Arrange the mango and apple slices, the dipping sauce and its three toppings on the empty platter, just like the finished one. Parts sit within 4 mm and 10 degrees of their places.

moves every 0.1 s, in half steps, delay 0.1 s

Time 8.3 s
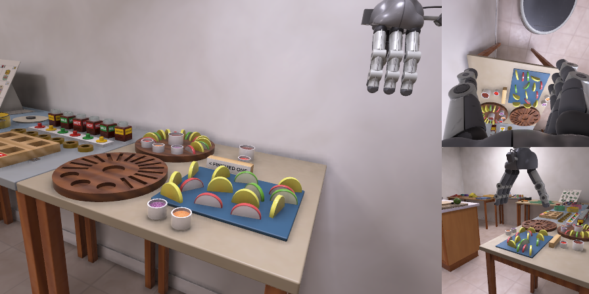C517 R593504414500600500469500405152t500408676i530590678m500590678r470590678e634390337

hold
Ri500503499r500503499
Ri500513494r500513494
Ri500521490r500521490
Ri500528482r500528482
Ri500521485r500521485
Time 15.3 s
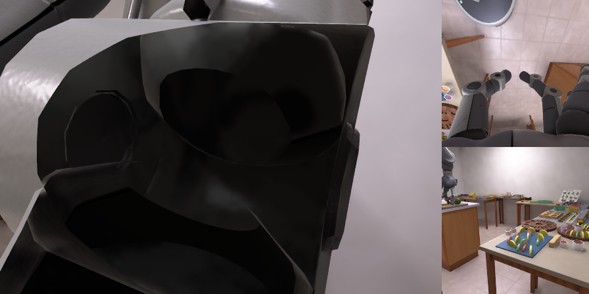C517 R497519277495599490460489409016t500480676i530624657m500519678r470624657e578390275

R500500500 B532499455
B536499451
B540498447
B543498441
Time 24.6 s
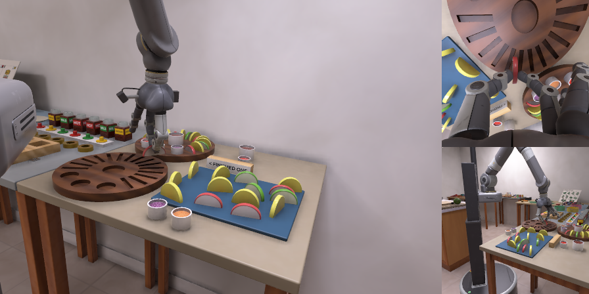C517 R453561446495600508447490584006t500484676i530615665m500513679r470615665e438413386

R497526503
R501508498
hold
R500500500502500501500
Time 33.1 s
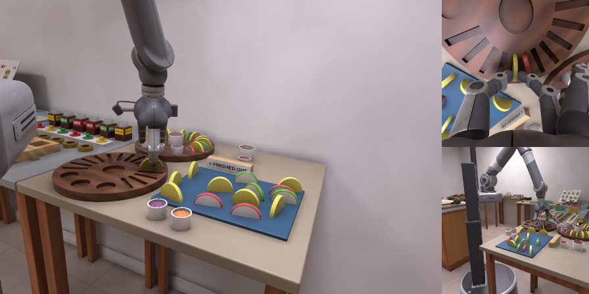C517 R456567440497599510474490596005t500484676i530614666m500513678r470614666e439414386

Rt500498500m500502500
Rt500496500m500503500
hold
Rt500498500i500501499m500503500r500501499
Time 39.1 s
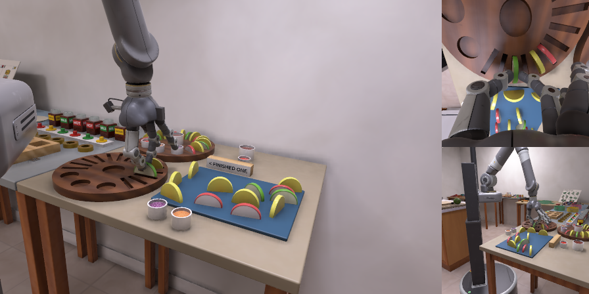C517 R454565425504599510533489594006t500485676i530613666m500515678r470613666e429407381

hold
hold
R500502497503500500500
R501506496504500498500
R501508496504500498500
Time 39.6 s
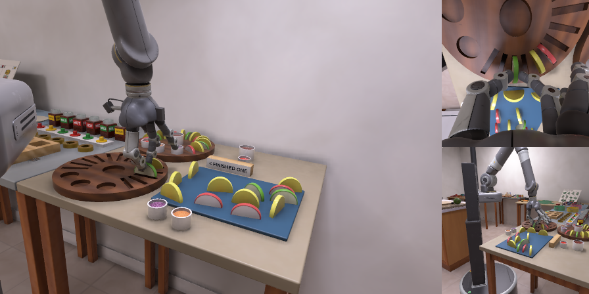C517 R454566424504599512533488594006t500485676i530613666m500515678r470613666e430407381

R500508500
R500510500
R500512500
R500510500
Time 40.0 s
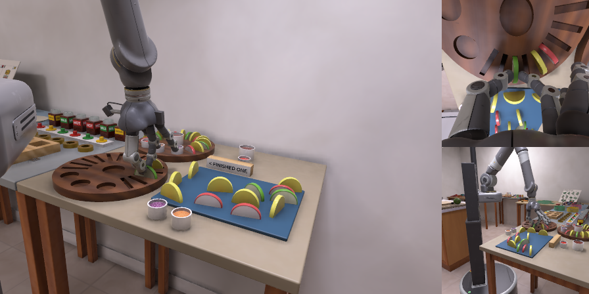C517 R454568424505599512533487594006t500485676i530613666m500515678r470613666e432408382

R500506500t500502499m500496499
Rt500501500m500499500
Rt500499500m500501500
Rt500498500m500502500
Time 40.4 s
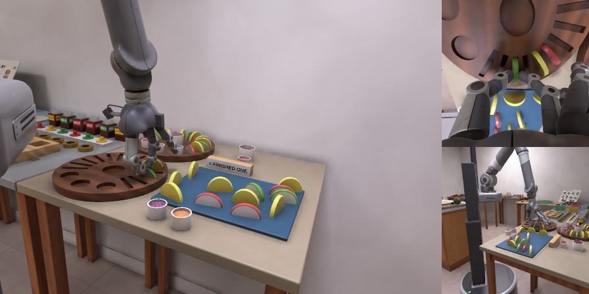C517 R454569424505599513533487594008t500485676i530613666m500516679r470613666e433409383

Rt500496500m500503500
Rt500496500m500504500
Rt500495500i500503498m500502500r500503498
Ri500507495r500507495
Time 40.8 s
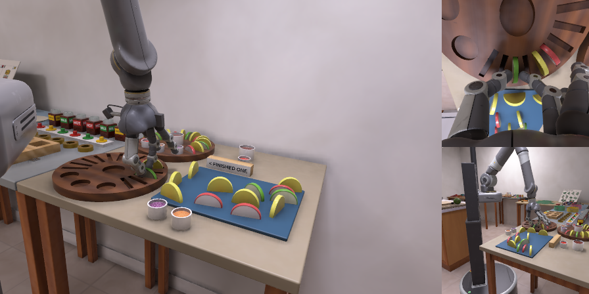C517 R454569424505599513533487594015t500481676i530614666m500519679r470614666e433409383

Rt500498499i500509493r500509493
Ri500507494r500507494
R500496500i500505496r500505496
R500480500i500504497r500504497
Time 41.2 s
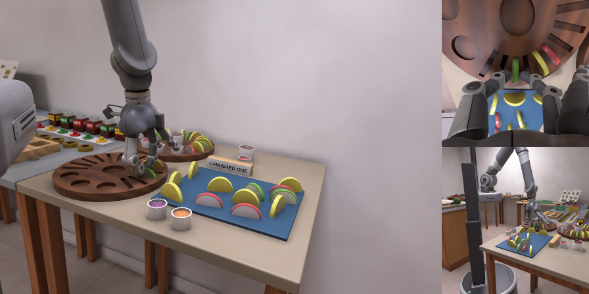C517 R454569424505599513533487594017t500479676i530621660m500519679r470621660e432409382

R502462501
R514456499
R535462499
R569476499499496502500
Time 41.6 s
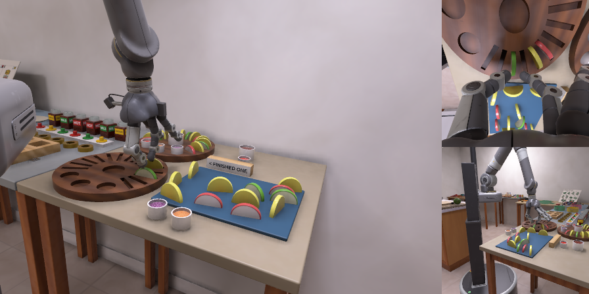C517 R458560424505599513532486594017t500479676i530624658m500519679r470624658e431404377

R603486499497492500500
R619494499498490499500
R622498499500490500500
R623500497500490500500
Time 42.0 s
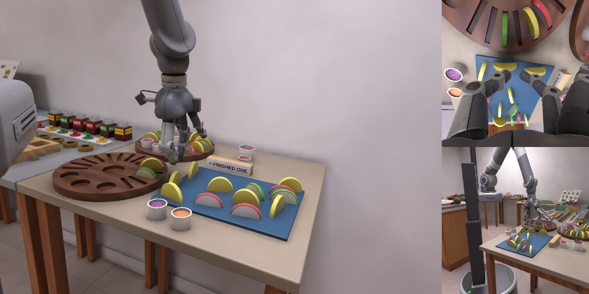C517 R482558424504599512526488596017t500479676i530624658m500519679r470624658e445406375

R625500496500488500500
R623500497500488500500
R625500499500488500500
R625500499500488500500e561540502
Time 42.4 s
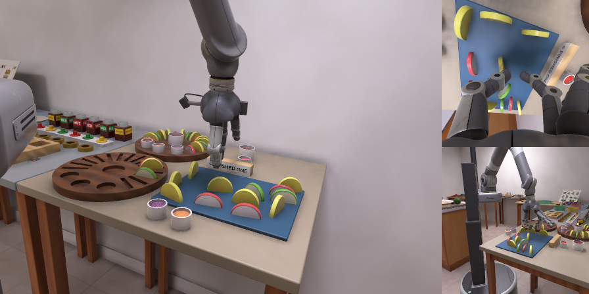C517 R509558423502599512517488598017t500479676i530624658m500519679r470624658e461413374

R623500497498488499500e558544502
R622500499498488499500e562546498
R623500497500490500500
R620504497501492498500
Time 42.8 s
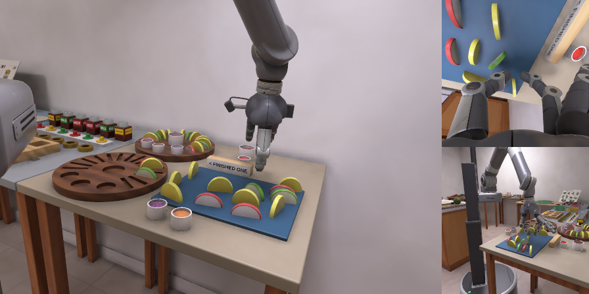C517 R537558422500599510508490599017t500479676i530624658m500519679r470624658e475424373

R612508498501492498500
R579516499
R548522499500498497500
R521514500
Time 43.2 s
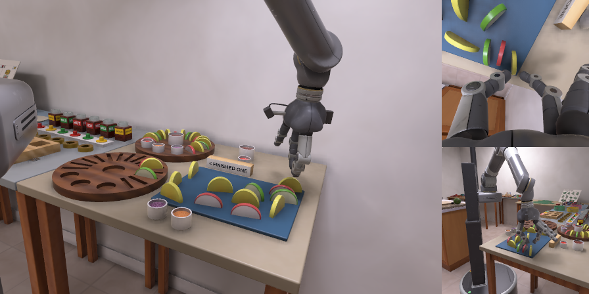C517 R555562422500599510504490599017t500479676i530624658m500519679r470624658e486436373

hold
R499498502501500498500
hold
hold
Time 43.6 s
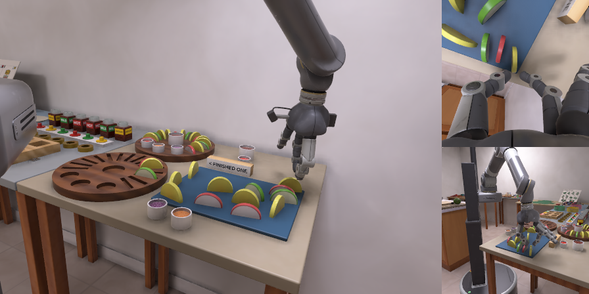C517 R556562422501599511504489599017t500479676i530624658m500519679r470624658e486437373

hold
hold
R500514500
R500530500
R500536500
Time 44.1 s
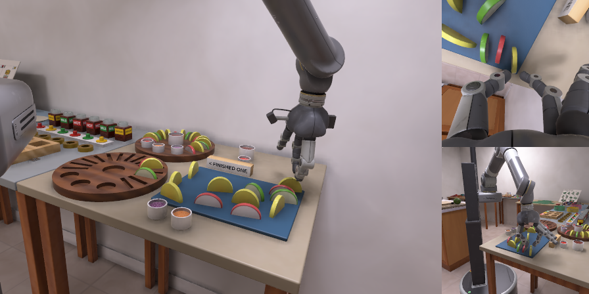C517 R556565422501599510504490599017t500479676i530624658m500519679r470624658e487439374

R501530498t500503500m500495499
R501516498t500504500m500494499
hold
R498500499t500504500m500495500
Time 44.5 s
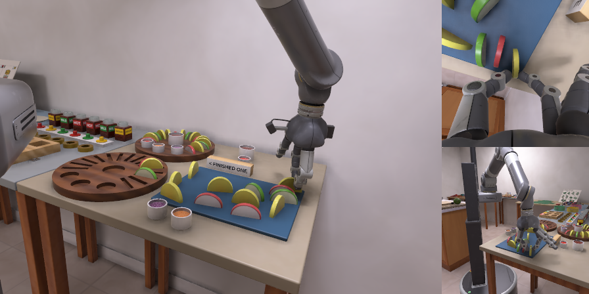C517 R556570422501599511504489599009t500482676i530624658m500514678r470624658e488441374

Rt500504500m500496500
Rt500501500m500499500
R500496500t500501499i500499501m500497498r500499501
R500478500t500503499i500497503m500495498r500497503
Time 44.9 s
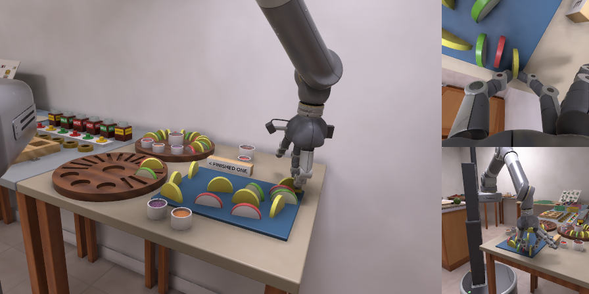C517 R556569422501599511504489599007t500483676i530624658m500513678r470624658e488441374

R500458500i500496503r500496503
R494442500i500496503r500496503
R486436501i500497502r500497502
R454446505i500495504r500495504
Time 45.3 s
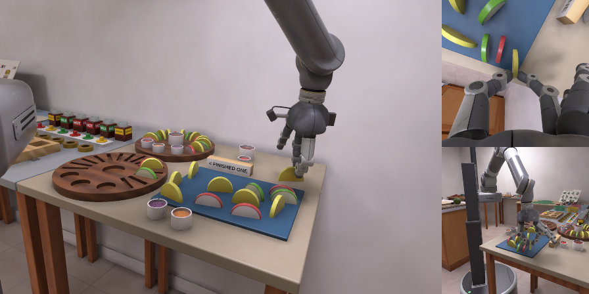C517 R555558422501599511504489599006t500484676i530619662m500512678r470619662e484433372

R416464510
R386480513i500495503r500495503
R375492514
R373500513
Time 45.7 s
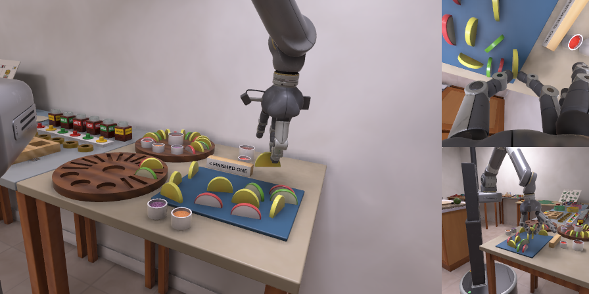C517 R532553424501599511504489599005t500484676i530613666m500512678r470613666e471420372

R372500512
R372500512
R372500512
R371500513
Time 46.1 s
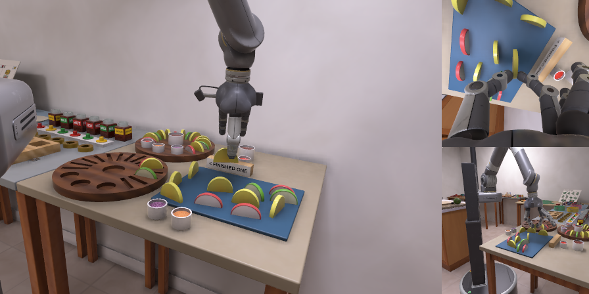C517 R504553427501599511504489599005t500484676i530613666m500512678r470613666e457411373

R372500514
R373500513
R373500513
R380506511
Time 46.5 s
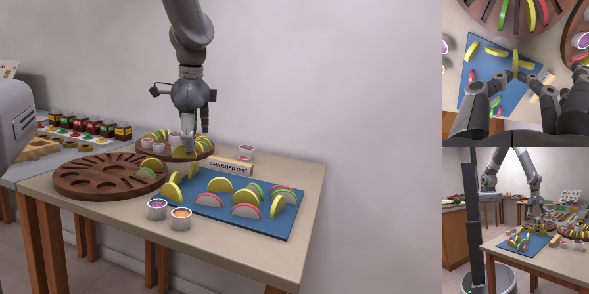C517 R476553430501599511504489599005t500484676i530613666m500512678r470613666e442405374

R394514510
R430528508
R465540504
R490546502500500503500
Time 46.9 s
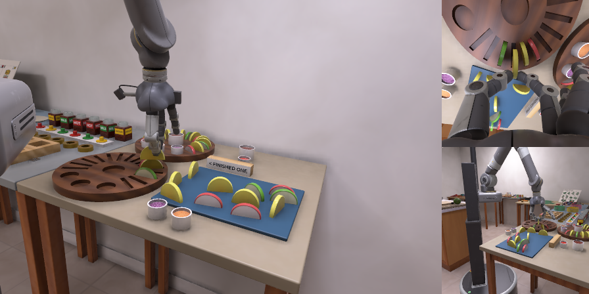C517 R460559432501599510504490599005t500484676i530613666m500512678r470613666e435406378

R500542500
R501526498
R500508500
hold
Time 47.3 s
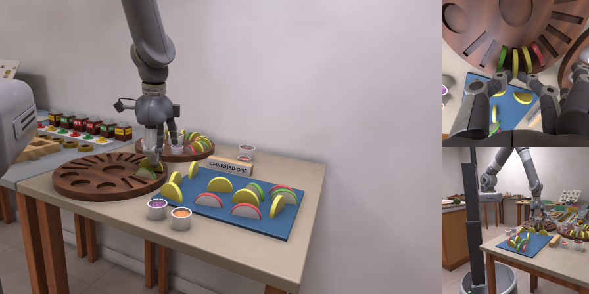C517 R460565432500599510504490599005t500484676i530613666m500512678r470613666e438410382

hold
R502502501497500503500
R502504501496498505500
R500506500
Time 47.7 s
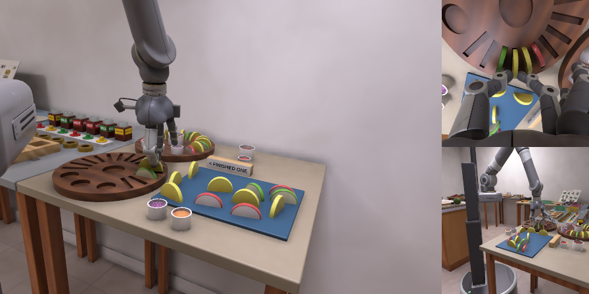C517 R460565432498600509503491600005t500484676i530613666m500512678r470613666e439410383

R500508500499500502500
R500510500
R500510500
R500508500
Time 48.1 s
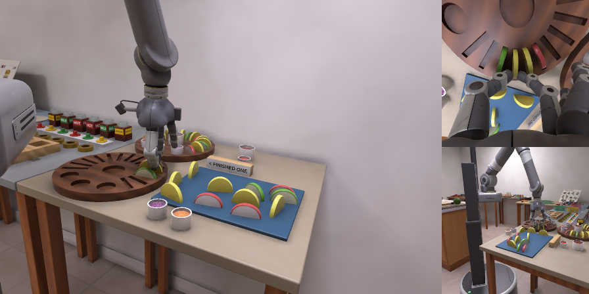C517 R460567432498600508503492600005t500484676i530613666m500512678r470613666e440412384

R500506500t500502499m500497499
Rt500501500m500499500
Rt500499500m500501500
Rt500498500m500502500
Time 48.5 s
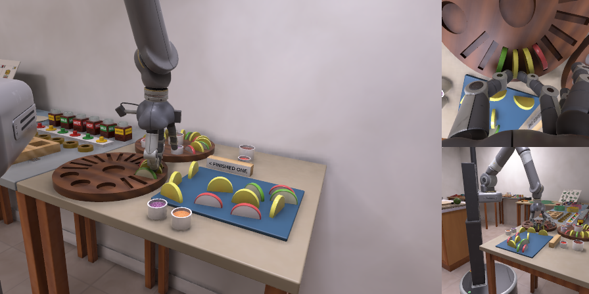C517 R460568432498600508503492600006t500483676i530613666m500513678r470613666e441412384

Rt500497500m500503500
hold
Ri500501499m500502500r500501499
Ri500506496r500506496
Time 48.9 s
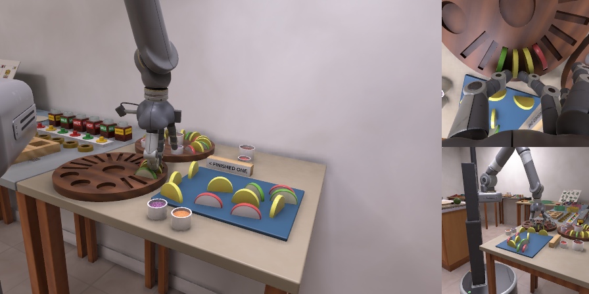C517 R460568432498600509503492600012t500481676i530613666m500516678r470613666e441412384

R500496500i500508495m500501500r500508495
R500482500i500507495r500507495
R501468498t500499500i500506495m500502500r500506495
R508462491
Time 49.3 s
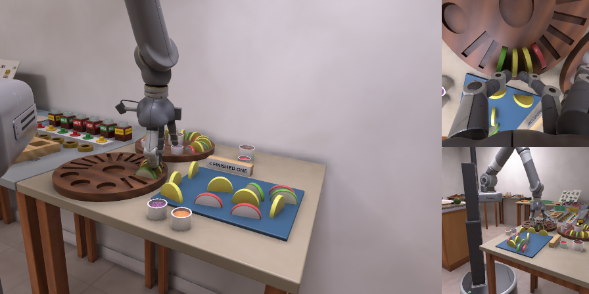C517 R460565432498600509503491600013t500480676i530621660m500517678r470621660e439410382

R518464482500502500500
R541474461500506500500t500499500i500502498r500502498
R563484441501510498500
R577492429501512498500
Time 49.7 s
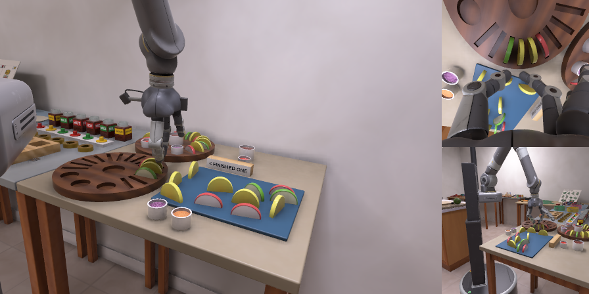C517 R468559424499600510507491599015t500480676i530624657m500518678r470624657e442405374

R580498424500512500500
R580500424500514497500
R580500424500514497500
R578504427500512497500
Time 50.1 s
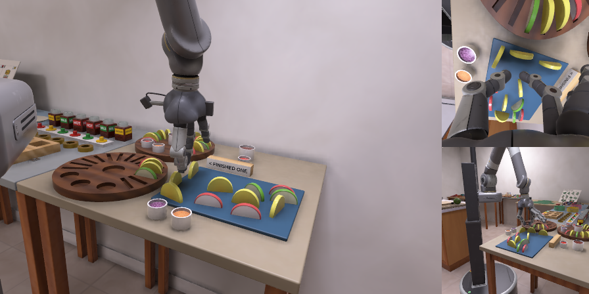C517 R486558407501599510517490598016t500479676i530625657m500518678r470624657e451403366

R573510433500510497500
R551518452500506500500
R529522472500504500500
R512514489
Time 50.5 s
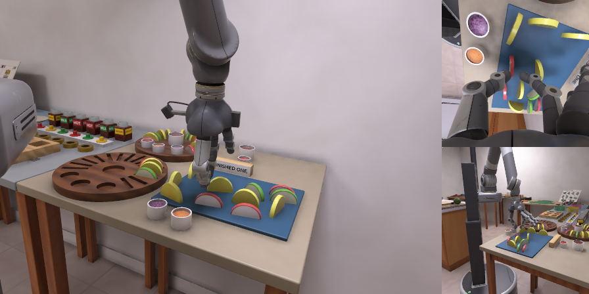C517 R498562396502599510522489597016t500479676i530625657m500518678r470625657e460405361

hold
hold
R500518500
R500536500
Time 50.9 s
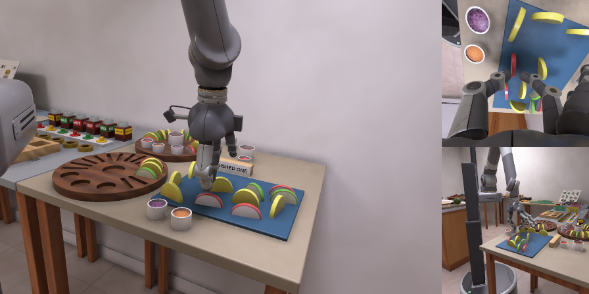C517 R498562396502599510522489597016t500479676i530625657m500518678r470625657e461405361

R500540500
R500532500t500504500m500495500
R500518500t500505500
Rt500505500m500495500
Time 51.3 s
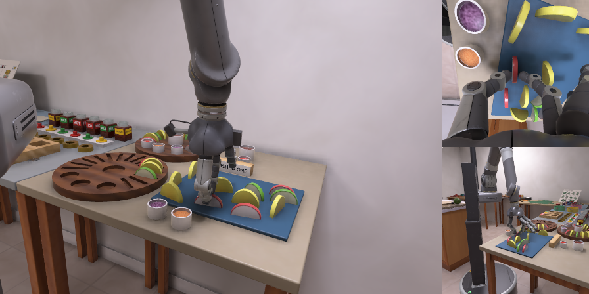C517 R498571396502599510522490597011t500481676i530625657m500515678r470625657e467411364

Rt500505500m500494500
Rt500501499m500498499
Rt500502499i500497503m500495498r500497503
R500498500i500495504r500495504
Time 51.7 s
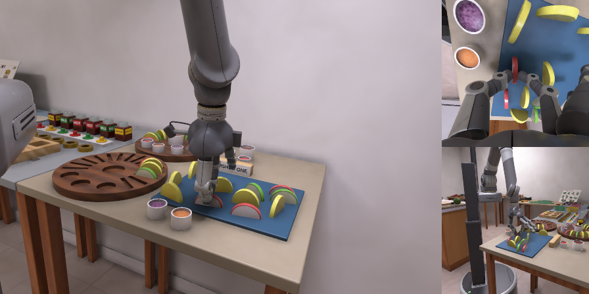C517 R498571396502599510522489597007t500483676i530624657m500513678r470624657e467411364

R500482500t500504499i500494505m500495498r500494505
R498462499i500493505r500493505
R498446499
R496440502500502500500i500496503r500496503
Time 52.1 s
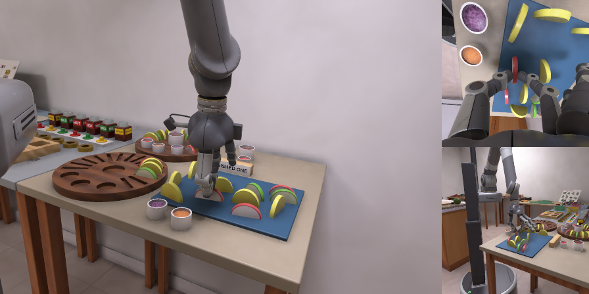C517 R498563396502599511522489597006t500484676i530617663m500513678r470617663e462406361

R478448507500508500500
R454462514500514500500i500498502r500498502
R429478521497524500500i500498502r500498502
R410490528497532500500
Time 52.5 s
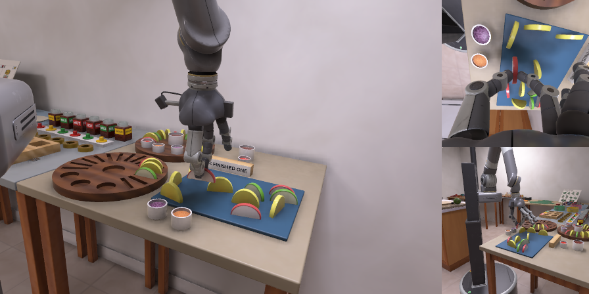C517 R489554399504599510533489594006t500484676i530615665m500513678r470615665e449400361

R406496530500536500500
R409498527500538500500
R409500527500538500500e440494515
R406502530500538500500e448496508
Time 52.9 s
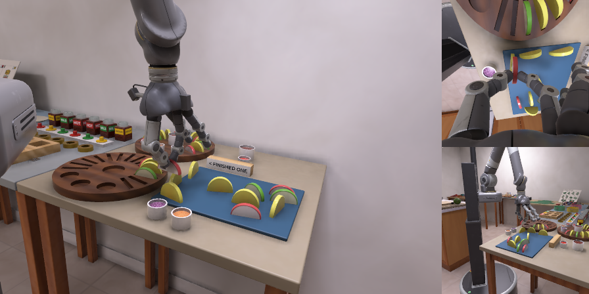C517 R468554405507599508558489581006t500484676i530614666m500513678r470614666e434398365

R407502529500538500500e448498511
R409508527499534502500e445502519
R414516527500528503500
R440528518502518501500
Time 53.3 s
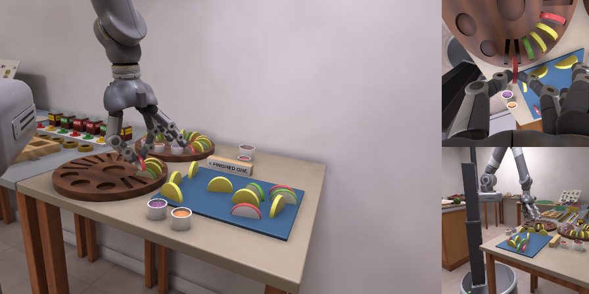C517 R449556412508599506577490563006t500484676i530614666m500513678r470614666e422398369

R472538508500508500500
R493542502500504500500
R500540500
R501526498
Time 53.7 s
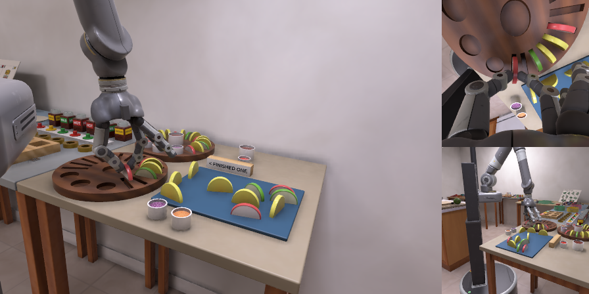C517 R445565413509599506580489560006t500484676i530614666m500513678r470614666e420404378

R500510500
hold
hold
R503502500499500502500
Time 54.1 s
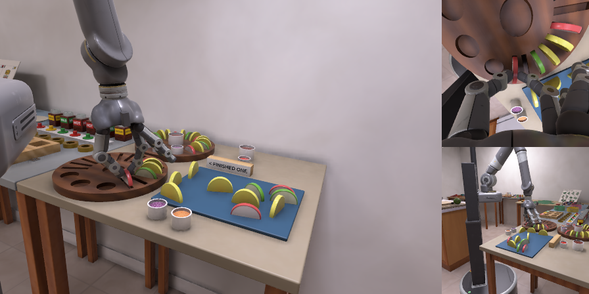C517 R445566413509599506580489560006t500484676i530614666m500513678r470614666e421405379

R503504500
R502508501499500502500
R500508500
R500510500
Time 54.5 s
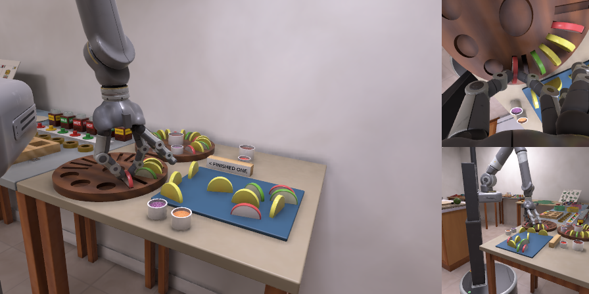C517 R445567413508600505580491560006t500484676i530614666m500513678r470614666e423406380

R498512499
R500510500
Rt500503499m500496499
R501502498t500501500m500499500
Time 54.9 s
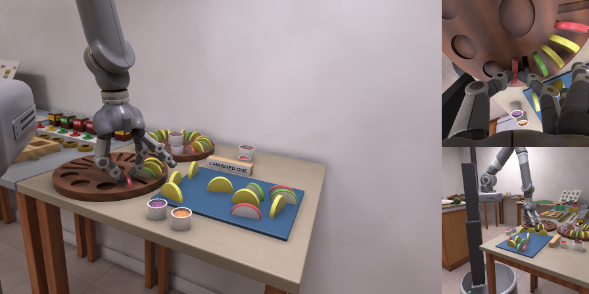C517 R445569413508600505580491560006t500484676i530614666m500513678r470614666e424407382

Rt500499500m500501500
Rt500498500m500502500
Rt500496500m500503500
Rt500496500m500504500
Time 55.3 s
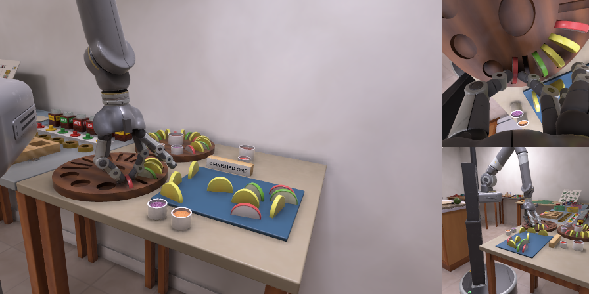C517 R445570413508600505580491560010t500482676i530614666m500515679r470614666e424407382

Ri500502499r500502499
Ri500506495r500506495
Ri500508494r500508494
Ri500508494m500500499r500508494
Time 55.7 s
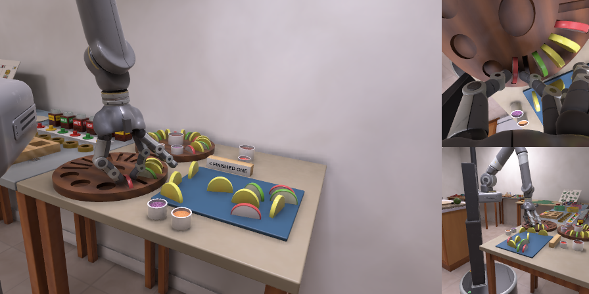C517 R445570413508600505580491560016t500479676i530618662m500518679r470618662e424407382

R500496500i500506495r500506495
R500480500
R500464500i500502498r500502498
R507456498500498500500i500504497r500504497
